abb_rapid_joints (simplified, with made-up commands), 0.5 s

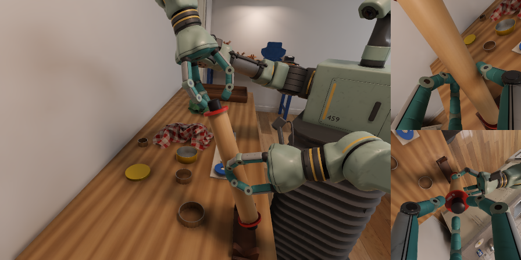R joints 110 44 -75 70 -110 133 110, 533 -251 365, 1 46 -89, 50 77 40, 44, tips 0 -31 147, 26 15 146, -26 15 147. L joints 82 17 -78 92 -103 41 -112, 555 -169 220, 20 -88 -43, -98 -18 -9, 26, tips 0 48 146, 4 -6 143, -6 -5 144. Torso joints 322. Base. Camera 897 -1 513, -69 -56 -46, -64 77 3
T_ROB_R: MoveAbsJ [110.2,43.7,-75.4,70.0,-110.2,133.3,110.5], v10, fine, tool0;
T_ROB_R: g_MoveTo 44.4;
T_ROB_R: Set_thumb [0.0,-30.5,146.8];
T_ROB_R: Set_index [25.9,15.1,146.3];
T_ROB_R: Set_middle [-26.0,15.1,146.8];
T_ROB_L: MoveAbsJ [81.9,16.9,-78.1,92.1,-103.4,41.1,-111.9], v10, fine, tool0;
T_ROB_L: g_MoveTo 25.9;
T_ROB_L: Set_thumb [0.0,47.8,146.1];
T_ROB_L: Set_index [4.3,-5.5,142.9];
T_ROB_L: Set_middle [-5.8,-5.5,143.6];
Set_torso [321.9];
Set_base [0.0,0.0,0.0];

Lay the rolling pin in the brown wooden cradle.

T_ROB_R: MoveAbsJ [109.8,42.9,-75.6,70.6,-110.7,132.8,111.6], v20, fine, tool0;
T_ROB_R: g_MoveTo 33.7;
T_ROB_R: Set_thumb [0.0,-26.9,145.6];
T_ROB_R: Set_index [22.7,13.0,145.2];
T_ROB_R: Set_middle [-22.6,12.8,145.7];
T_ROB_L: MoveAbsJ [81.9,16.9,-78.0,92.2,-103.4,41.1,-111.8], v10, fine, tool0;
T_ROB_L: g_MoveTo 23.0;
T_ROB_L: Set_thumb [0.0,17.0,137.4];
T_ROB_L: Set_index [-18.2,10.2,122.2];
T_ROB_L: Set_middle [18.0,10.1,122.6];
Set_base [0.1,0.0,0.0];
